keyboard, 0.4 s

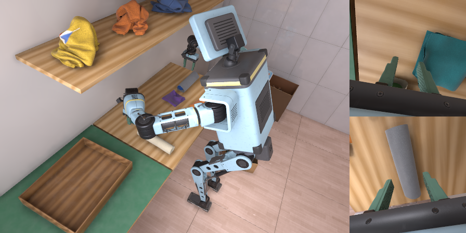R 207 986 1560, 0 100 0, -86 0 51, 59. L -160 1095 1062, -2 100 -5, 52 5 85, 38. Base. Camera 1149, 7 69 72, 99 -10 0

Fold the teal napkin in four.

L> d24 r29 w37 i2 l1
